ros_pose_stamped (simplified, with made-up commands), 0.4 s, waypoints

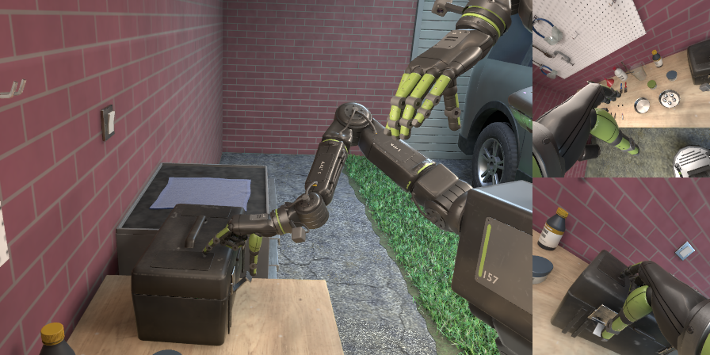R 513 -409 179, 42 -23 -88, 77 -41 48, 73, tips 16 -22 119, 22 97 127, 6 36 72, -10 34 63, -21 38 54. L 362 -14 559, 0 0 -100, -100 0 0, 96, tips 15 12 123, 21 -106 124, 4 -106 125, -13 -107 122, -28 -104 102. Camera 868 496 701, -42 -85 -32, -90 43 3
right_pose: {position: {x: 0.5135, y: -0.4090, z: 0.1788}, orientation: {x: 0.832, y: 0.497, z: 0.126, w: 0.214}}
right_gripper: {position: 0.0730}
right_thumb: {thumb_x: 0.0161, thumb_y: -0.0218, thumb_z: 0.1192}
right_index: {index_x: 0.0215, index_y: 0.0968, index_z: 0.1265}
right_middle: {middle_x: 0.0058, middle_y: 0.0357, middle_z: 0.0720}
right_ring: {ring_x: -0.0098, ring_y: 0.0343, ring_z: 0.0635}
right_little: {little_x: -0.0209, little_y: 0.0377, little_z: 0.0544}
left_pose: {position: {x: 0.3617, y: -0.0145, z: 0.5592}, orientation: {x: 0.708, y: -0.707, z: -0.001, w: 0.001}}
left_gripper: {position: 0.0960}
left_thumb: {thumb_x: 0.0150, thumb_y: 0.0120, thumb_z: 0.1231}
left_index: {index_x: 0.0211, index_y: -0.1056, index_z: 0.1242}
left_middle: {middle_x: 0.0040, middle_y: -0.1062, middle_z: 0.1253}
left_ring: {ring_x: -0.0125, ring_y: -0.1069, ring_z: 0.1215}
left_little: {little_x: -0.0281, little_y: -0.1044, little_z: 0.1022}

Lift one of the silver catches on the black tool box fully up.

right_pose: {position: {x: 0.5036, y: -0.4064, z: 0.1808}, orientation: {x: 0.834, y: 0.498, z: 0.122, w: 0.205}}
right_thumb: {thumb_x: 0.0163, thumb_y: -0.0213, thumb_z: 0.1195}
right_index: {index_x: 0.0214, index_y: 0.0965, index_z: 0.1266}
right_middle: {middle_x: 0.0058, middle_y: 0.0353, middle_z: 0.0715}
right_ring: {ring_x: -0.0090, ring_y: 0.0341, ring_z: 0.0639}
right_little: {little_x: -0.0202, little_y: 0.0368, little_z: 0.0554}
left_pose: {position: {x: 0.3617, y: -0.0144, z: 0.5592}, orientation: {x: 0.707, y: -0.707, z: -0.001, w: 0.001}}
